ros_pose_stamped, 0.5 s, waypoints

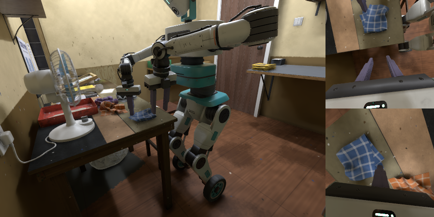R 436 -84 768, 0 -1 -100, 78 -62 1, 0. L 393 176 864, 0 -20 -98, -100 0 0, 50. Base. Camera 714 744 1134, -47 -79 -38, -84 53 -6
right_pose: {position: {x: 0.4365, y: -0.0840, z: 0.7677}, orientation: {x: 0.901, y: 0.433, z: 0.000, w: 0.003}}
right_gripper: {position: 0.0000}
left_pose: {position: {x: 0.3929, y: 0.1764, z: 0.8641}, orientation: {x: 0.704, y: -0.703, z: 0.071, w: 0.073}}
left_gripper: {position: 0.0504}
base: {forward: 0.0000, left: 0.0000, turn_left: 0.000}

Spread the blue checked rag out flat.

right_pose: {position: {x: 0.4363, y: -0.0835, z: 0.7629}, orientation: {x: 0.901, y: 0.434, z: -0.002, w: 0.006}}
left_pose: {position: {x: 0.3928, y: 0.1764, z: 0.8639}, orientation: {x: 0.704, y: -0.703, z: 0.071, w: 0.074}}
base: {forward: -0.0002, left: 0.0000, turn_left: 0.000}
